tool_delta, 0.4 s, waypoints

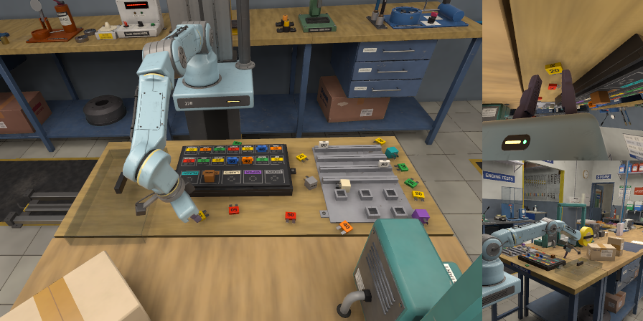R -158 589 492, 29 94 18, -52 0 85, 34. Base. Camera 1485, -3 66 75, 100 5 0

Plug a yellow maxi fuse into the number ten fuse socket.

R498500522500500499500 B500500500
